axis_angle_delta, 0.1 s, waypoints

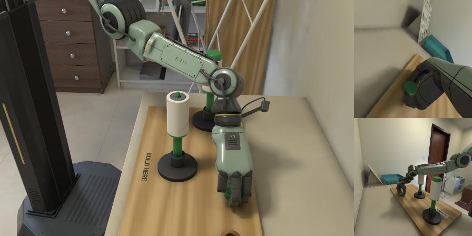R 678 -390 837, 0 0 -100, 21 -98 0, 44, tips 19 23 149, 31 85 150, 8 86 150, -13 48 80. Camera 638 -983 1448, -14 81 -57, 98 18 0

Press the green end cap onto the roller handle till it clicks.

position: -0.1 0.0 0.0; gripper: 2.6; thumb: 0.2 2.1 -0.4; index: -0.1 -0.8 -0.2; middle: 0.0 -0.8 -0.3; ring: 0.0 0.0 -0.4
